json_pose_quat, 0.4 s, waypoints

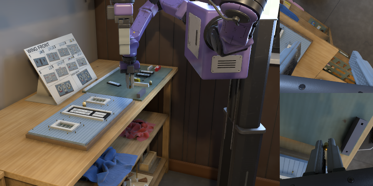R 376 -264 64, 0 0 -100, -100 -9 0, 10. L 400 300 396, 0 0 -100, 0 100 0, 94. Base. Camera 404 1183 600, -5 -93 -37, -100 6 -1
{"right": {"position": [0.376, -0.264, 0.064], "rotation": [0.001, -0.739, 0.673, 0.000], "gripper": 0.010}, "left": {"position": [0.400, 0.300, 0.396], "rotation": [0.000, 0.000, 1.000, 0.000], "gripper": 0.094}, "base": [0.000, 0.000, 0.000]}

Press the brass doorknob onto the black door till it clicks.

{"right": {"position": [0.464, -0.142, 0.080], "rotation": [-0.001, -0.740, 0.673, 0.001], "gripper": 0.000}, "left": {"position": [0.402, 0.301, 0.395]}}
